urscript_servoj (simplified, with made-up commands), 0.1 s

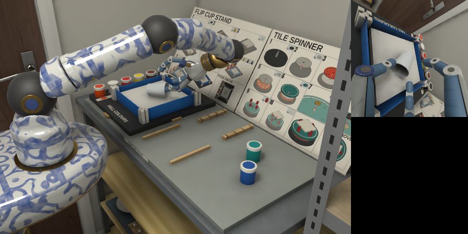R joints 17 67 32 59 21 94 -64, 542 151 132, -51 70 -49, 56 71 43, 66, tips 0 -41 147, 36 20 147, -35 20 147. Torso joints 571. Base. Camera -85 -847 644, 47 73 -49, 83 -56 -3
servoj([0.2982, 1.1615, 0.5534, 1.0252, 0.3629, 1.6443, -1.1230])
rq_move(136)
set_thumb([0.000, -0.041, 0.147])
set_index([0.036, 0.020, 0.147])
set_middle([-0.035, 0.020, 0.147])
set_torso([0.571])
set_base([0.000, 0.000, 0.0000])

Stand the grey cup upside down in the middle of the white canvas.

servoj([0.2930, 1.1541, 0.5530, 1.0227, 0.3577, 1.6488, -1.1218])
set_index([0.035, 0.020, 0.147])
set_base([0.000, 0.000, -0.0002])
